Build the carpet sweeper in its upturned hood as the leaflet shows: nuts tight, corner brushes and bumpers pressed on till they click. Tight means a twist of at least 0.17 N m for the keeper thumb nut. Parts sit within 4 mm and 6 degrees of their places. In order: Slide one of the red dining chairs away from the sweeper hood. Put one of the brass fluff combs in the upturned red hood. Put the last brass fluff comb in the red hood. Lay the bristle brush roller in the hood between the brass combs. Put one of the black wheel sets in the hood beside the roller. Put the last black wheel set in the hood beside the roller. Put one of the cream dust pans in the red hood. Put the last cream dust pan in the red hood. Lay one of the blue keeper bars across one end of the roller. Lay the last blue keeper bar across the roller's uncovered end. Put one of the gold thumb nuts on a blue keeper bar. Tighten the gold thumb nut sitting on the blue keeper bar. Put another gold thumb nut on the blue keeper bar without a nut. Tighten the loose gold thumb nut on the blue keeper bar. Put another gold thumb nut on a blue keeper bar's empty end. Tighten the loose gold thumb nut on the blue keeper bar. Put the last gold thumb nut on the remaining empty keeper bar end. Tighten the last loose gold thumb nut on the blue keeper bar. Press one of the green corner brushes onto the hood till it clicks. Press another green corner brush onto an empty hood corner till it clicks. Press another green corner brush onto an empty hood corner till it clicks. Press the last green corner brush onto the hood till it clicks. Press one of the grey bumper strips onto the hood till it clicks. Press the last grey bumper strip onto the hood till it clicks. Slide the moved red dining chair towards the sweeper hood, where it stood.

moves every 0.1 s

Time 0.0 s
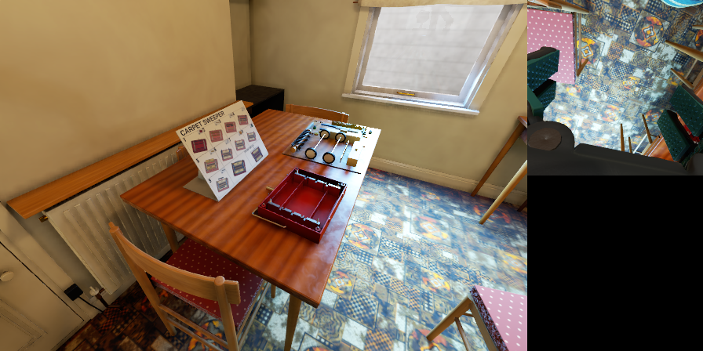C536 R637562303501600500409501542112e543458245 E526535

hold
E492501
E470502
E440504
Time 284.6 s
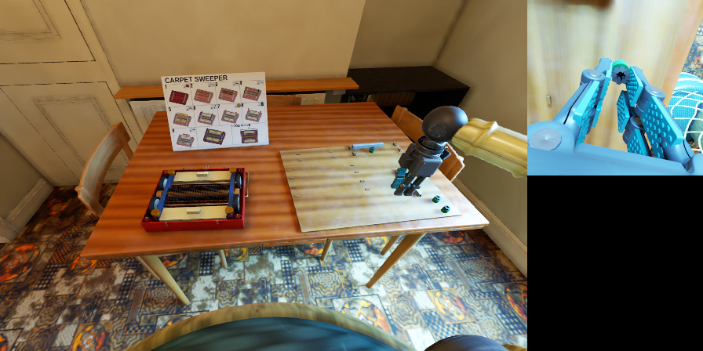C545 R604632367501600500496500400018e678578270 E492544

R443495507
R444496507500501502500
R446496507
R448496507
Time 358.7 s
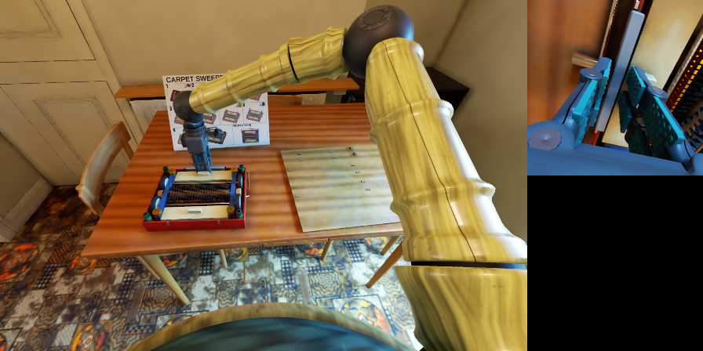C545 R443636394501600501506501400022e549530361 E492544

R504480499500504500500
R515475499500509500500
R529475499500512500503
R543483498499513500500e540484490
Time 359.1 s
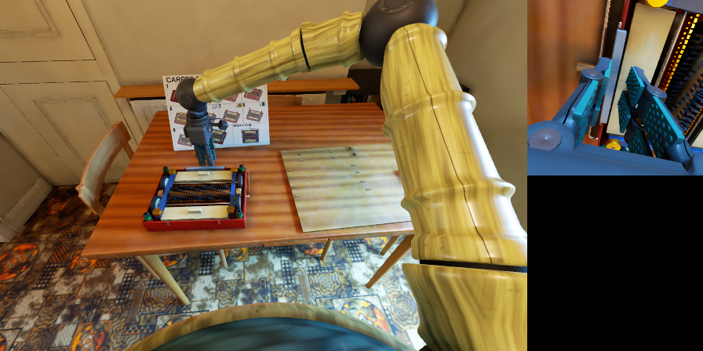C545 R450626394501600501494501400023e556523358 E492544

R552493498499512500500e547489490
R555499498500512500500e548491489
R555500497500512500503e547492487
R555501497499512500500e546493486
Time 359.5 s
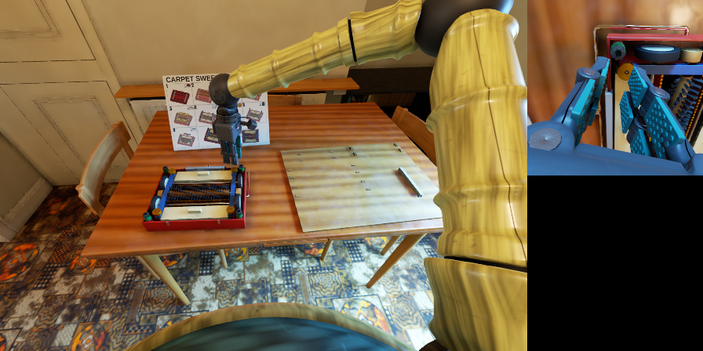C545 R474624393500600501475501403026e577518353 E492544

R555501498499512500500e545495485
R555502498499512499500e544496483
R556502497499512499503e543497481
R555501497500513499500e544498480
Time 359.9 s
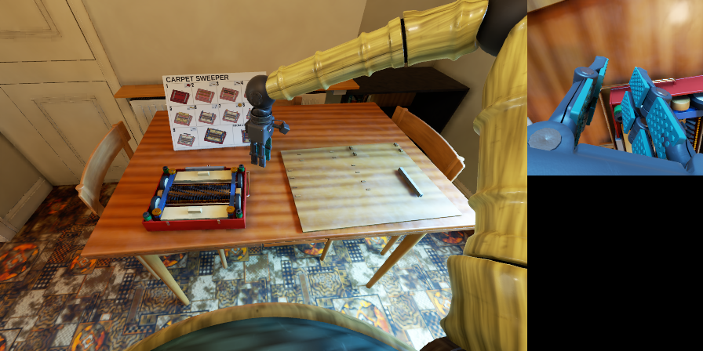C545 R498625392500600500458500409029e598516346 E492544

R555500498500513499500e544499478
R555501498499512499500e542501477
R555501498499512499503e541503476
R555501498500512499500e541504474
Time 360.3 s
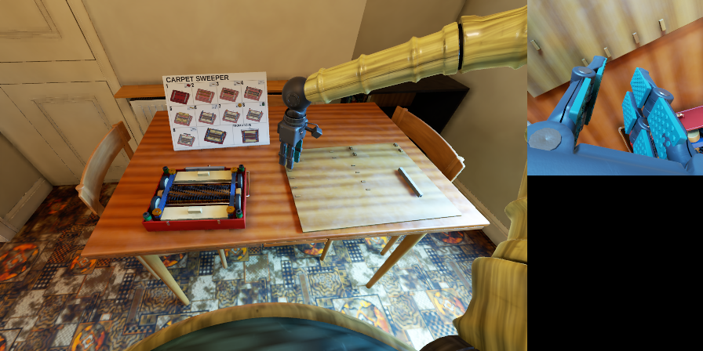C545 R523626392500600500441500419032e617517336 E492544

R555501498500512500500e540506473
R555501498500512500500e539508472
R555501498500513499504e537509471
R555501498500513499500e536511470
